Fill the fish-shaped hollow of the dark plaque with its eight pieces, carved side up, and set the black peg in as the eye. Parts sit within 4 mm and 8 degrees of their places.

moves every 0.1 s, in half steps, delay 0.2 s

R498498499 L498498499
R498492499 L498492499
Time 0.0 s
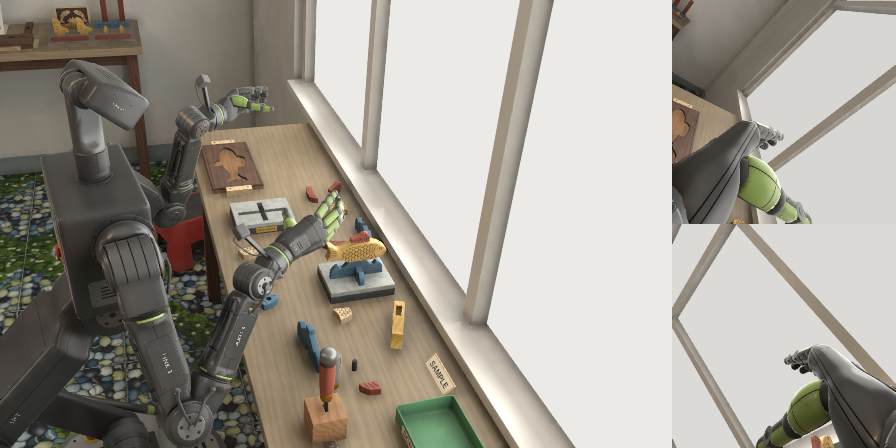C533 R494695568510494599590457488096t515488623i521606624m504606625r487607622l472604602e437764480 L462682676597505522522503402096t515512623i521394624m504394625r487393622l472396602e394751651

R498478499e502482501 L498478499e502480501
R500462500e500464500 L500464500e500464500
R498454499e500456500 L500454500e500456500
R498456499e500458500 L498454499e502458501
R498462499e494460498 L498462499e497464498
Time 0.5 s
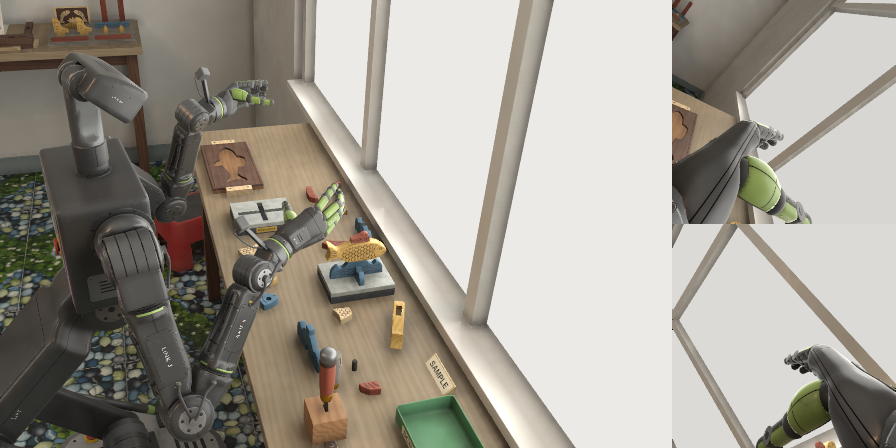C533 R494691568510494599590457488096t515488623i521606624m504606625r487607622l472604602e438760481 L462677676597505522522503402096t515512623i521394624m504394625r487393622l472396602e395746651

R498478499e492472497 L498478499e492478497
hold
hold
hold
hold
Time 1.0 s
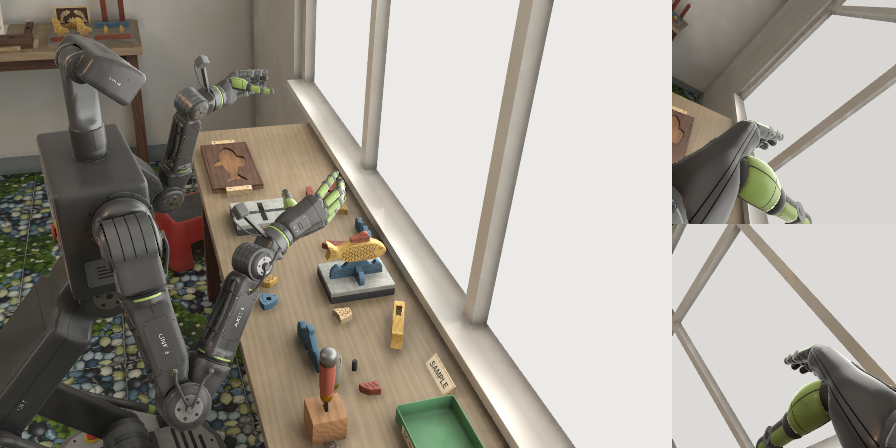C533 R494683568510494599590457488096t515488623i521606624m504606625r487607622l472604602e437752480 L462670676597506522522502402096t515512623i521394624m504394625r487393622l472396602e394739651

hold
E492509
E473527
E456544
E455546
hold
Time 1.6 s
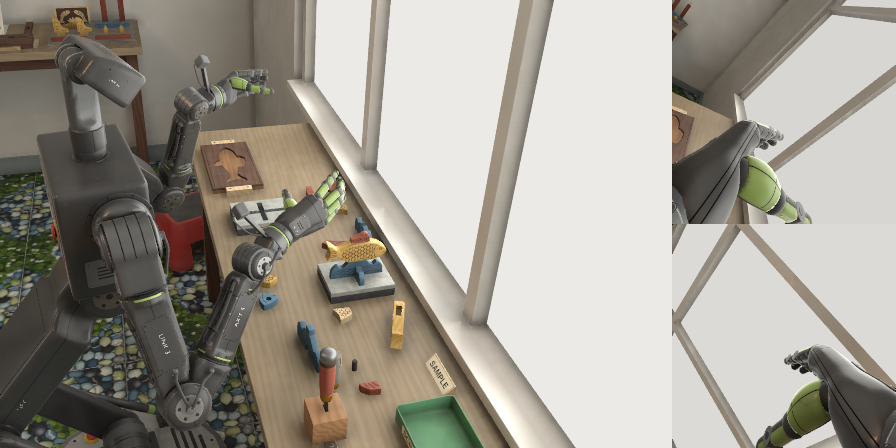C533 R494683568510494599590457488096t515488623i521606624m504606625r487607622l472604602e437752480 L462670676597506522522502402096t515512623i521394624m504394625r487393622l472396602e394739651

hold
hold
hold
hold
hold
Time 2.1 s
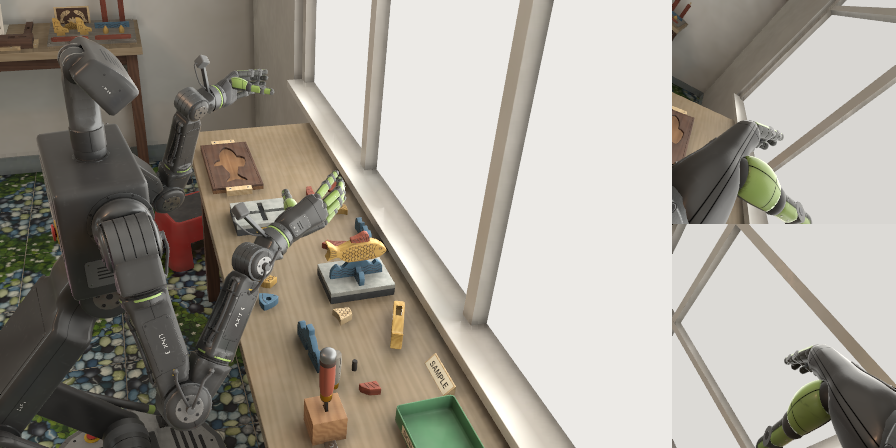C533 R494683568510494599590457488096t515488623i521606624m504606625r487607622l472604602e437752480 L462670676597506522522503402096t515512623i521394624m504394625r487393622l472396602e394739651

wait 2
Ri498500500m500487500r500495501
Ri496500500m500461491r500472499l501485506
Ri495500500m501443468r501440477l505454502
Rm502453453r502441452l507437478
Ri498500500m502476459r505465447l506452454
Rr502491467l504480457
hold
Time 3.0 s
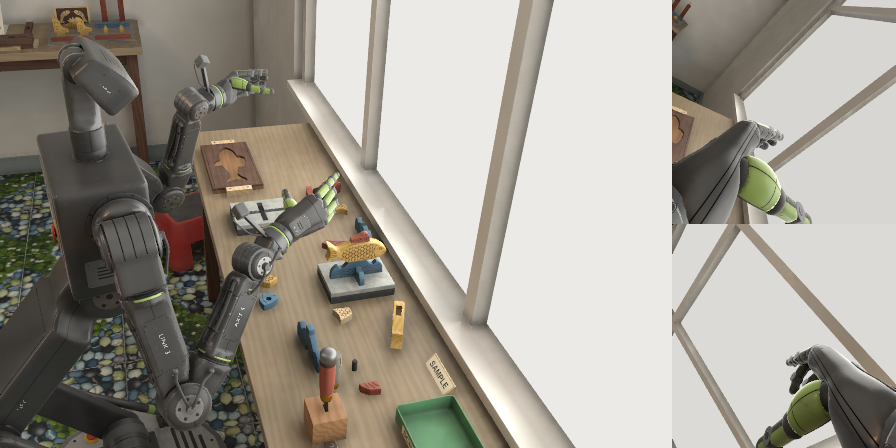C533 R494683568510494599590457488074t515488623i516605624m505549596r488548600l474558604e437752480 L462670676597506522522502402096t515512623i521394624m504394625r487393622l472396602e394739651

Rr500501497l501500496
Rr500500498l501500498
Rr500500499 Li499500500m500513500r500505501
Rl500501498 Li496500500m500539491r500528499l501515506
Li495500500m501557468r501560478l505546502
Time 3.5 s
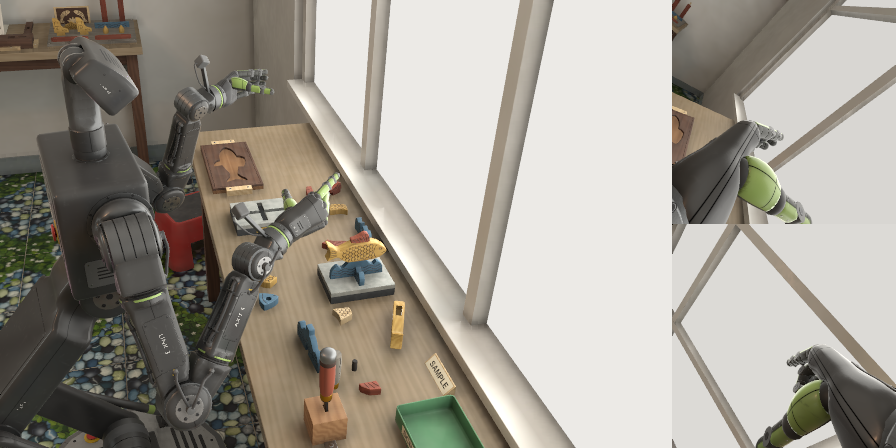C533 R494683568510494599590457488072t515488623i516605624m506543575r490540566l479538561e437752480 L462670676597506522522502402096t515512623i521394624m504394625r487393622l472396602e394739651

Li495500500m502547453r502559452l507563478
Lm502524459r504535447l506548454
Ll503520458
Ll501502479
Lr500500498l500499493
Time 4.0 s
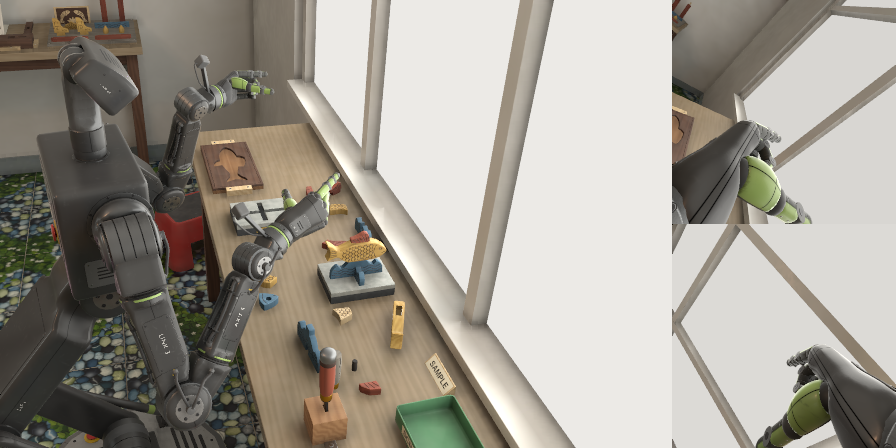C533 R494683568510494599590457488072t515488623i516605624m506543575r490540566l479539560e437752480 L462670676597506522522502402072t515512623i515395624m506456578r490460573l479462574e394739651

Lr500500499l500499497
Ll500499497
hold
Ll501500499
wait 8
R514506498494502504500t500506502i499494502
R531516495489504508500t500512501i499489501
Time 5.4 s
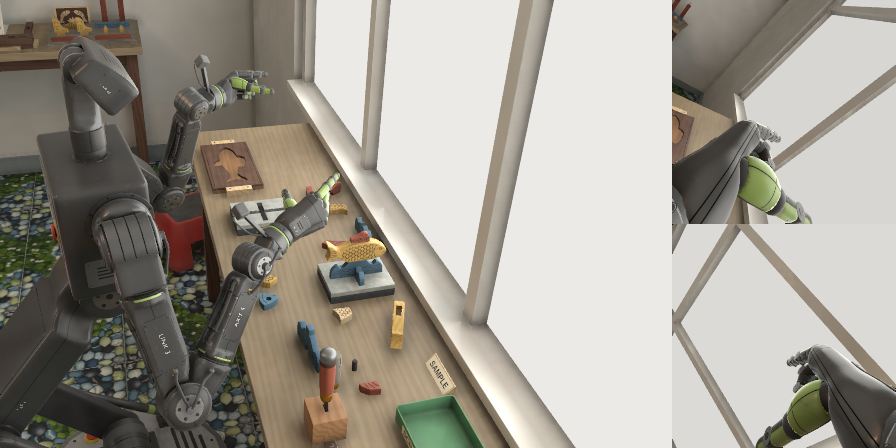C533 R494683568510494599590457488072t515488623i516605624m506543575r490540566l479539560e437752480 L462670676597506522522502402072t515512623i515395624m506457575r490460566l479461559e394739651

R551522496486506511500i500488501
R570524498483506512500t500506501i500495501
R589530501480506515500t500512501i501489501m500500498r500501498l500500498
R597538498473508518500t500504500i500497500m500501500r500501500l500500499
R580548486466510524500t500513500i500487500m500500499r500500499l500500499
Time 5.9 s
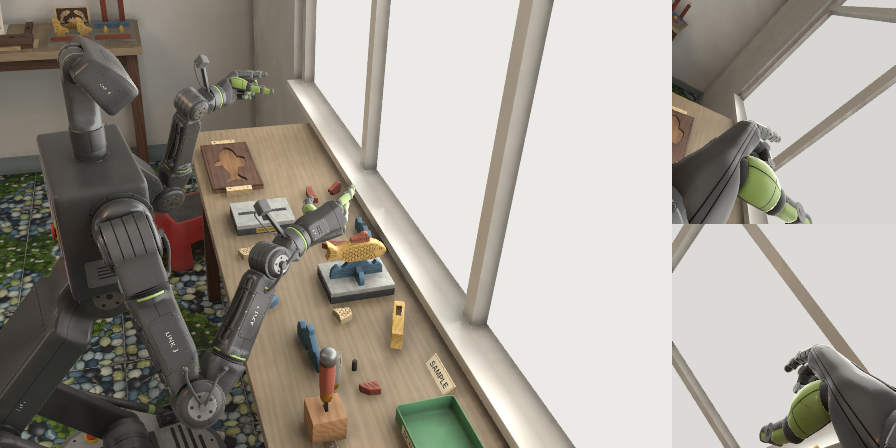C533 R507689568514507599593464489054t515499625i515594626m506543575r490540566l479539560e444749478 L462670676597506522522503402072t515512623i515395624m506457575r490460566l479461559e394739651

R555558473457510530500t501528497i502473497m500500497r500500497l500501498
R530564466451508532500t500504500i500496500m500499500r500499500l501500500
R517562466452506530500t500489499i500512499m500500501r500500501l500500501
R526556473457502526500
R540548482463500522500i499511499l500500501
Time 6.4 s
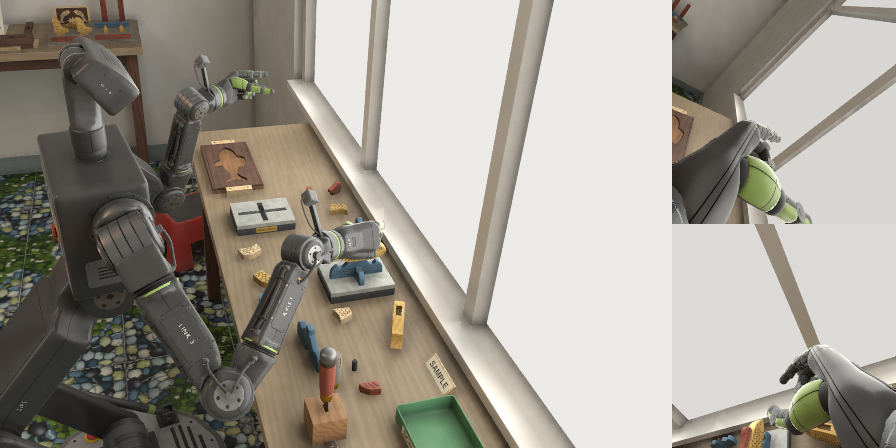C533 R524706562515545588598485491024t516519625i516574626m506543573r490540564l479539558e459736470 L462670676597506522522503402072t515512623i515395624m506457575r490460566l479461559e394739651

R539536488472500517500
R530524492480500513500
R516512494488500506500
hold
hold
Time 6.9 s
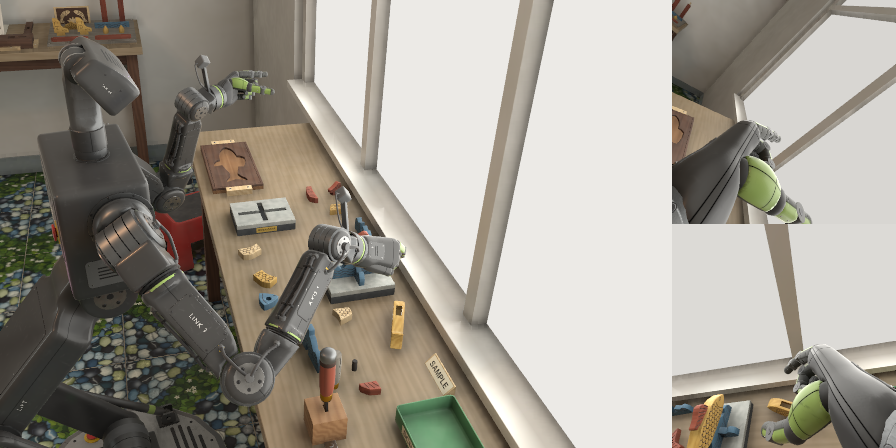C533 R533718557505569572600500493049t515503624i515590625m506544574r490540566l479539560e468726470 L462670676597506522522503402072t515512623i515395624m506457575r490460566l479461559e394739651

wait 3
R497496501
hold
R497496501
R497496501
hold
hold
B500498499
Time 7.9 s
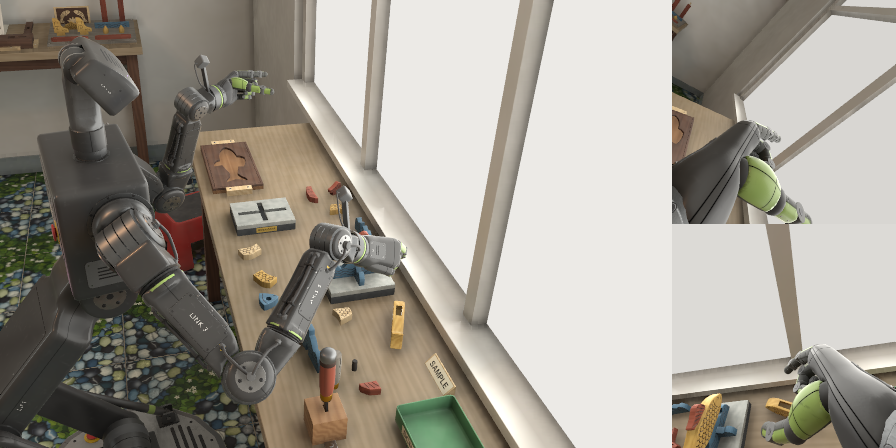C533 R533718557505570572600500493049t515503624i515590625m506544574r490540566l479539560e469726470 L462670676597506522522503402072t515512623i515395624m506457575r490460566l479461559e394739651

B498491496
B495480492
B492468487
B490457482
B488450478
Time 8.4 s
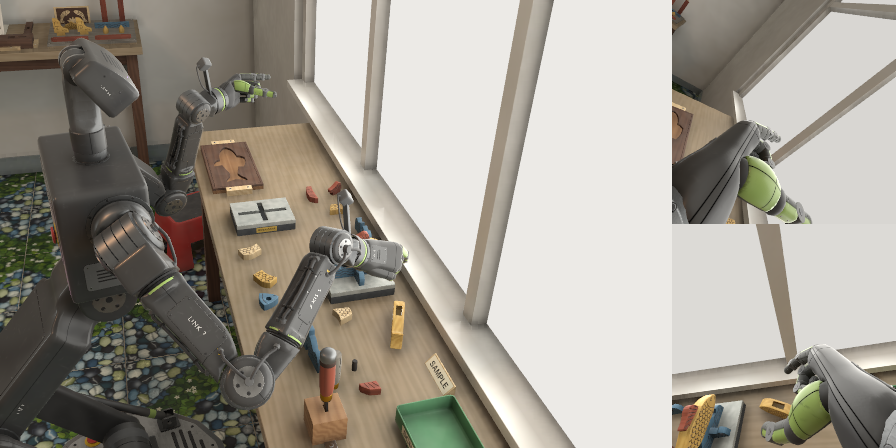C533 R534717550507570571600500491049t515503624i515590625m506544574r490540566l479539560e469726465 L465670671598506520520502402072t515512623i515395624m506457575r490460566l479461559e396739647

B487445476
B486442475
B486442476
B486444477
B488448478
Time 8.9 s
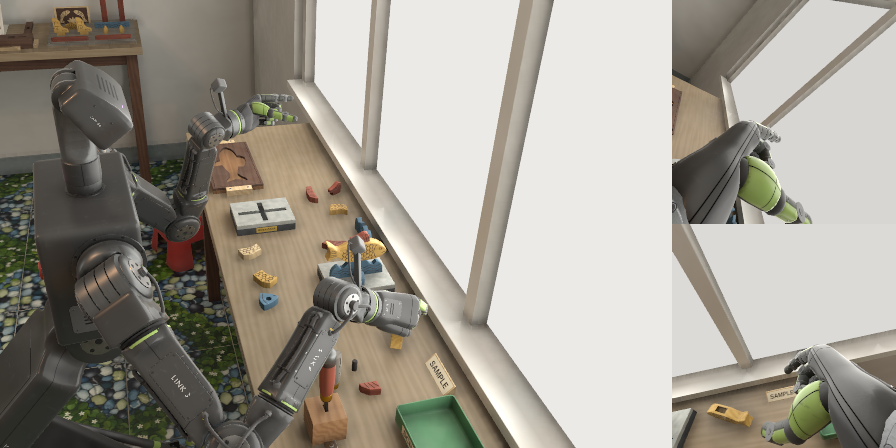C533 R540718506513570571598500483049t515503624i515590625m506544574r490540566l479539560e467726430 L481670632599506511511503401072t515512623i515395624m506457575r490460566l479461559e410739618

B490456481
B492466485
B494476490
B497488495
hold
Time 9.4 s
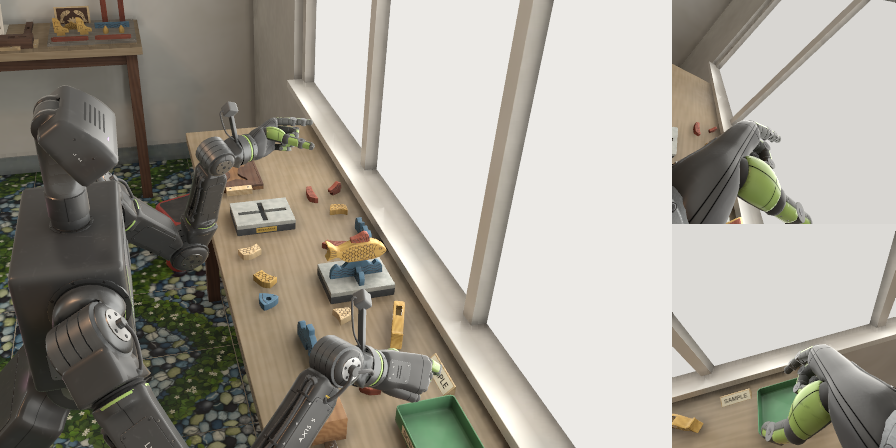C533 R541718472517569570597500476049t515503624i515590625m506544574r490540566l479539560e463726398 L491669601600506505505503400072t515512623i515395624m506457575r490460566l479461559e420739589

hold
hold
hold
hold
hold
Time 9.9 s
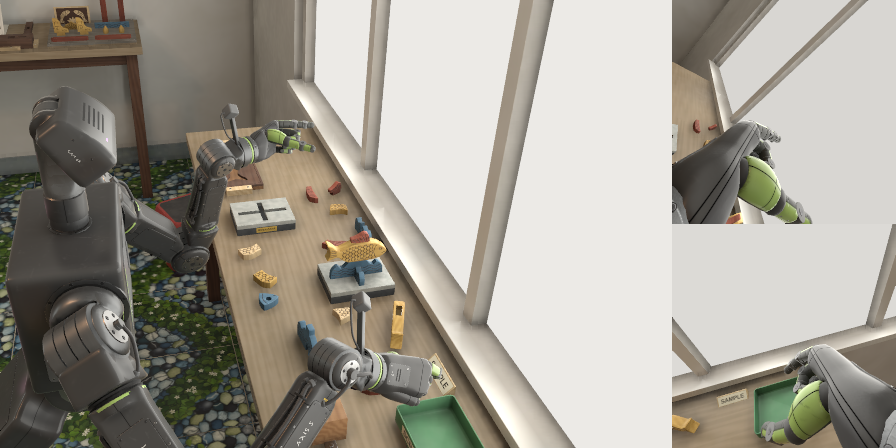C533 R541718469518570569597500475049t515503624i515590625m506544574r490540566l479539560e462726394 L492670599600506504504502400072t515512623i515395624m506457575r490460566l479461559e421739586

hold
hold
hold
hold
hold
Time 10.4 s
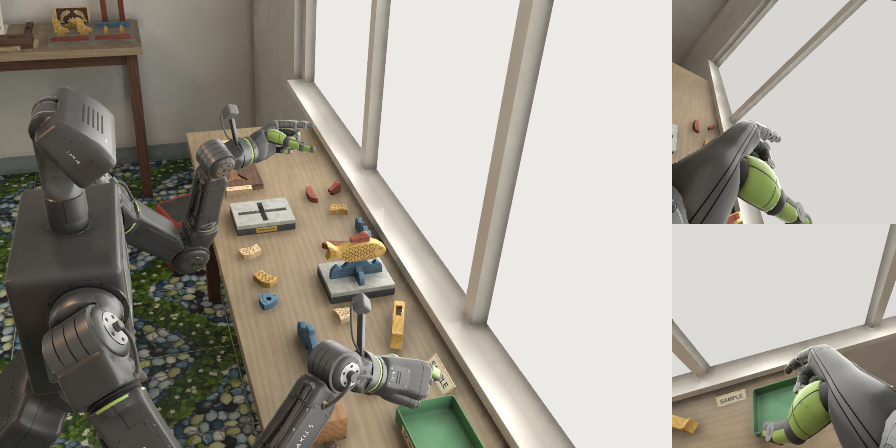C533 R541718468518570569597500475049t515503624i515590625m506544574r490540566l479539560e462726394 L492670598600506504504503400072t515512623i515395624m506457575r490460566l479461559e421739585

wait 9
L502512494501498504500t500496501i500507501
L507530490499496510500t500488502i500517502
L517548484498492516500t500489501i500516501
L526562480499490520500t500487500i500513500
L537574477497488524500t500490500i500510500e503514474
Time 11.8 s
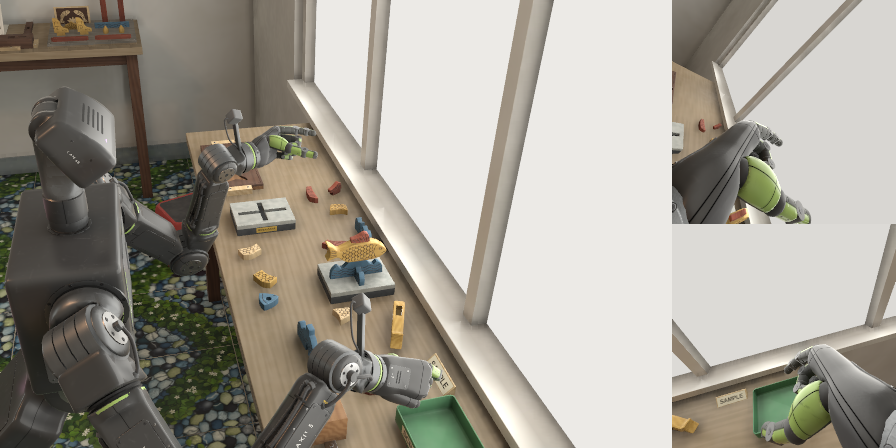C533 R541718468518570569597500475049t515503624i515590625m506544574r490540566l479539560e462726394 L493675597599511506506502400058t515505625i515406625m506457575r490460566l479461559e421740584

L542586474496488528500t500489500i500506500e508512471
L529594471496486530500t500498500i500502500e505516468
L512600466493484531500t500488499i501512499m500500498r500500499l500500499e498520464
L499602465493484531500t500497500i500502500m500499500r500501500l500500501e494520461
L496602463493486533500t500496500r500500501l500500501e493520459
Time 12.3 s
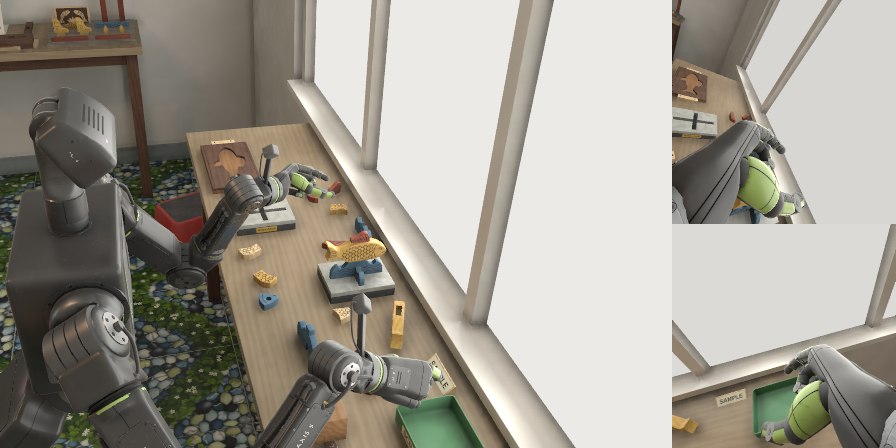C533 R541718468518570569597500475049t515503624i515590625m506544574r490540566l479539560e462726394 L502699590592535517517503402039t515492625i515418625m506457574r490460566l479461559e422744576

L503604466491486533500m500500501r500500501l500500501e499516458
L512604466489484532500e508510457
L517604467489484532500i500499500e515506454
L521604469489486532500e517502453
L523600471488486530500e521498454
